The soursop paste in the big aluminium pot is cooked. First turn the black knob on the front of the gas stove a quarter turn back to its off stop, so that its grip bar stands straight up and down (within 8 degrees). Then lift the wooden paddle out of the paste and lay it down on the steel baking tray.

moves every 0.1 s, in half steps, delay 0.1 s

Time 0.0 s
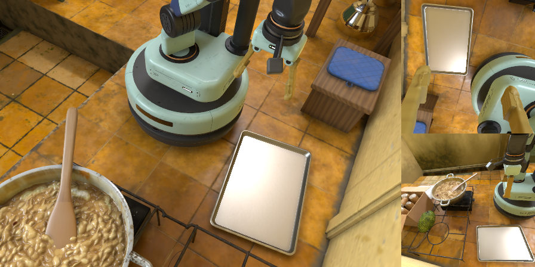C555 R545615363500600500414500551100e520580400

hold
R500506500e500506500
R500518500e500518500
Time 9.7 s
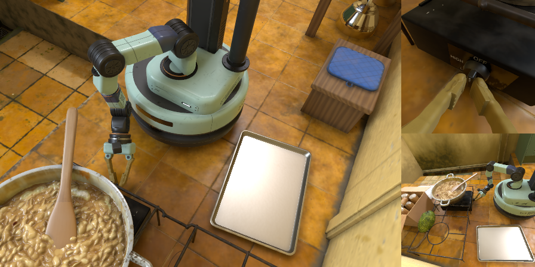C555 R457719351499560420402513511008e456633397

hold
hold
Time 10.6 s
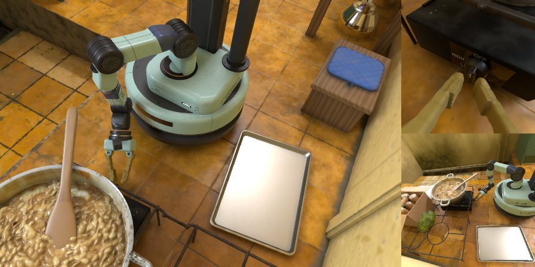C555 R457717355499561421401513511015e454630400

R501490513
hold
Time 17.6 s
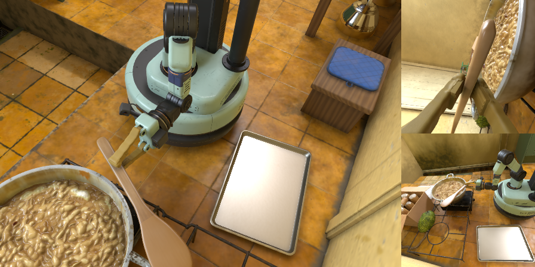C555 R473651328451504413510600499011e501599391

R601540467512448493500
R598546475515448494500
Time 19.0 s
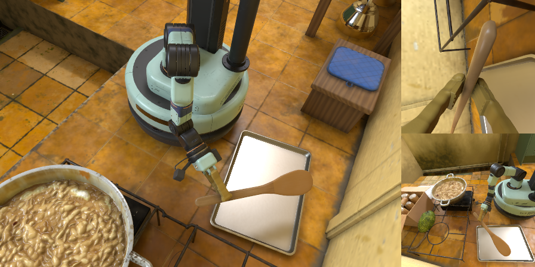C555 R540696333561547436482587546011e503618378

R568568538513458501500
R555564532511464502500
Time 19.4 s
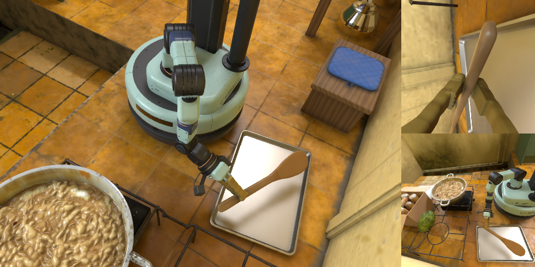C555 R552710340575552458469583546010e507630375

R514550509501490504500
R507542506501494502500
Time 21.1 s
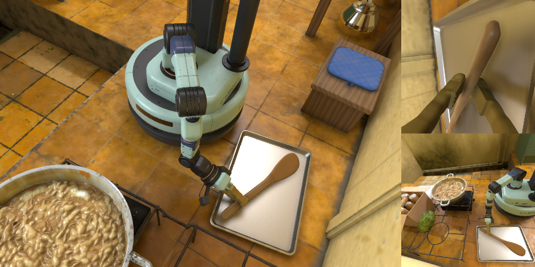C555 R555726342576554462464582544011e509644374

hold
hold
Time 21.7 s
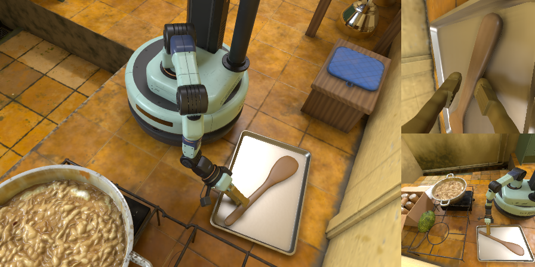C555 R555725341572562467459575551021e511639375

R502498499528500523536
R501498497528500523500
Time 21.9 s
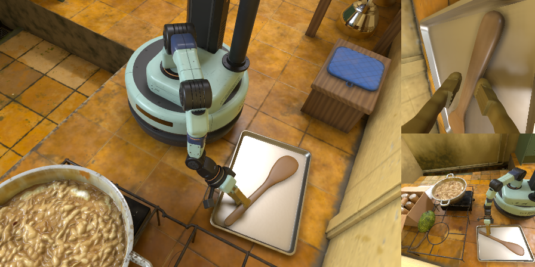C555 R555725341566571475452566558021e512636375

R499496496520502518500
R497492497510502509500
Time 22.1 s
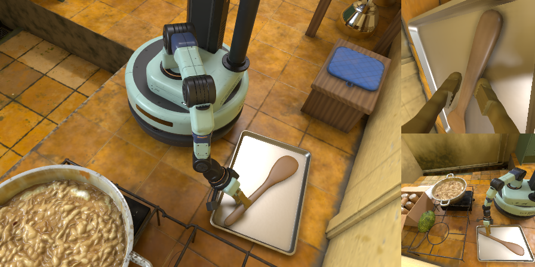C555 R555725341560578482447556564021e514634376

R496486501503500503500
R495474504
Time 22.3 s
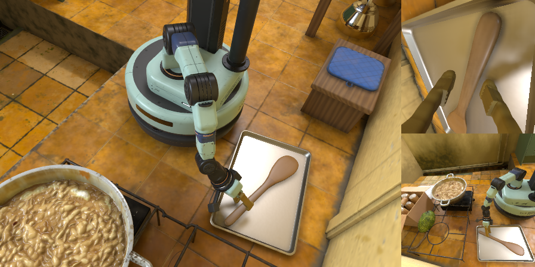C555 R555724341558580483446553566056e514632376

R490460506500500500503
R488446507
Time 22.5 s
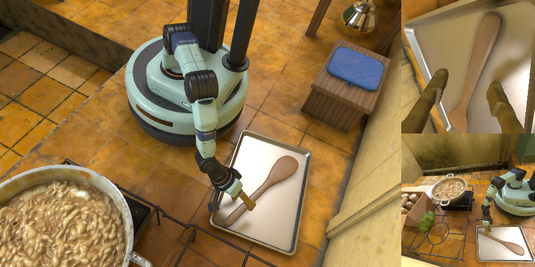C555 R554721341558580483446553565059e513628376

R486434508
R485426510
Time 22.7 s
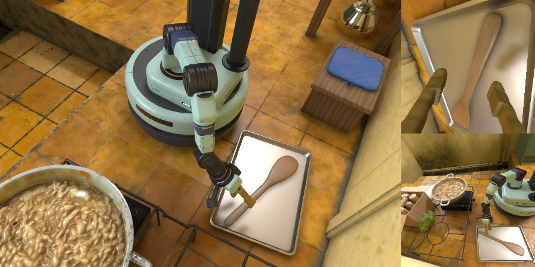C555 R553714342558580483446553565060e512622378

R484434508
R488450507
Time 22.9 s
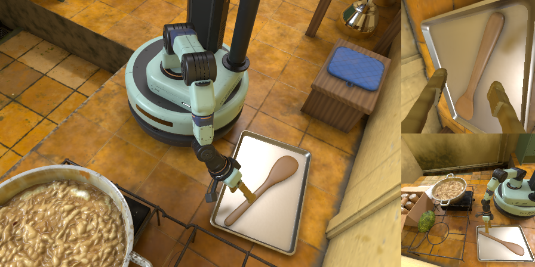C555 R551706343558580483446553565060e510615381

R493470505
hold
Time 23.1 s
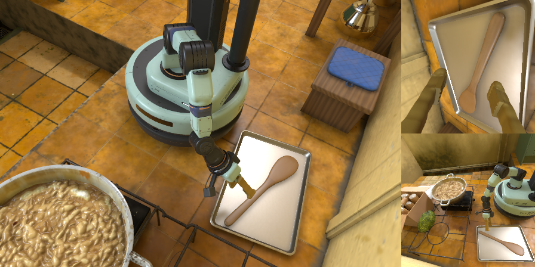C555 R550702344558580483446553565060e510612382

hold
hold
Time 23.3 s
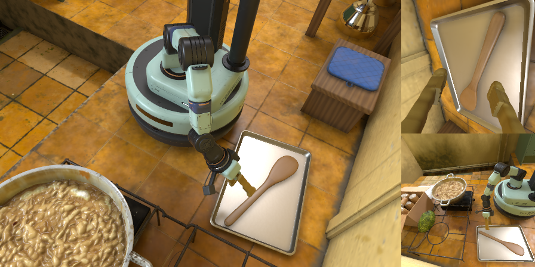C555 R549701344558580483446553565060e509612382

hold
hold
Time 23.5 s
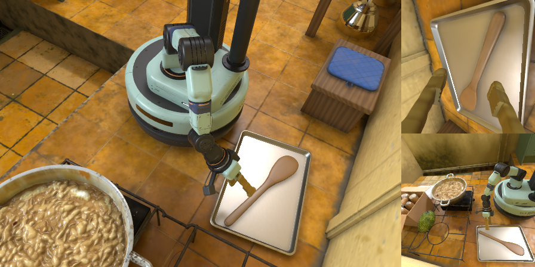C555 R550701344558580483446553565060e510612382

hold
hold
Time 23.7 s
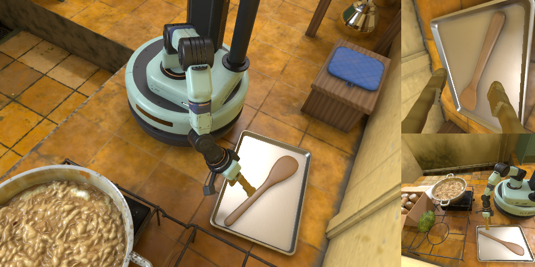C555 R550701344558580483446553565060e509612382

hold
hold
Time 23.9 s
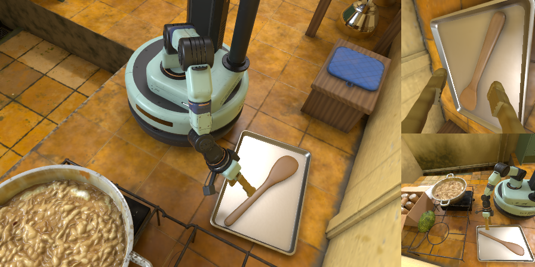C555 R550701344558580483446553565060e509612382

hold
hold
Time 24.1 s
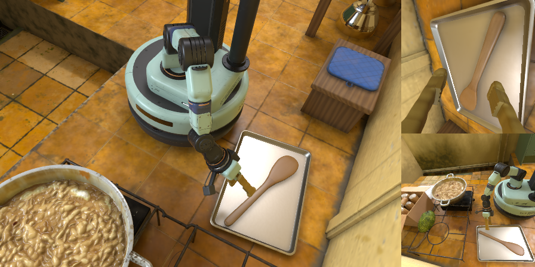C555 R550701344558580483446553565060e509612382

done
